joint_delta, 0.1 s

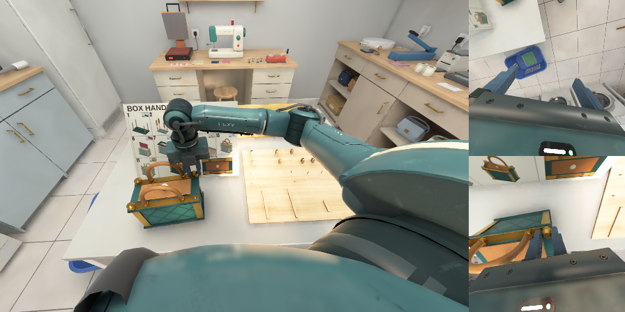R joints 69 28 -74 96 -108 98 81, 461 -93 150, -1 1 -100, -29 -96 0, 19. L joints 131 54 -113 79 -69 105 -120, 476 377 426, 0 0 -100, -61 79 0, 110. Torso joints 467. Base. Head -29 46. Camera 100 -39 576, 61 -34 -72, -49 -87 0

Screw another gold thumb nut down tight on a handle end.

R480492525502478522803481 L500501500500500500500500 E501500
